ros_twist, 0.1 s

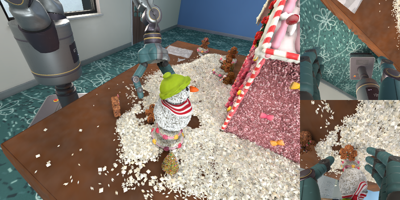R 681 -610 878, 3 -41 -91, 99 13 -3, 117, tips 0 -74 232, 37 71 235, 0 71 235, -37 71 234. L 715 266 1084, 0 0 -100, 0 -100 0, 202, tips 0 120 232, 37 -117 234, 0 -117 234, -37 -117 234. Camera 529 -1196 1307, 17 76 -62, 98 -17 6

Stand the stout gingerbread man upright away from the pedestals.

right_twist: {linear: {x: 0.023, y: -0.002, z: -0.002}, angular: {x: -0.02, y: -0.06, z: -0.08}}
right_gripper: {position: 0.118}
right_thumb: {thumb_x: 0.000, thumb_y: 0.000, thumb_z: 0.000}
right_index: {index_x: 0.000, index_y: 0.000, index_z: 0.000}
right_middle: {middle_x: 0.000, middle_y: 0.000, middle_z: 0.000}
right_ring: {ring_x: 0.000, ring_y: 0.000, ring_z: 0.000}
left_twist: {linear: {x: 0.000, y: 0.002, z: 0.000}, angular: {x: 0.00, y: 0.00, z: 0.00}}
left_gripper: {position: 0.202}
left_thumb: {thumb_x: 0.000, thumb_y: 0.000, thumb_z: 0.000}
left_index: {index_x: 0.000, index_y: 0.000, index_z: 0.000}
left_middle: {middle_x: 0.000, middle_y: 0.000, middle_z: 0.000}
left_ring: {ring_x: 0.000, ring_y: 0.000, ring_z: 0.000}
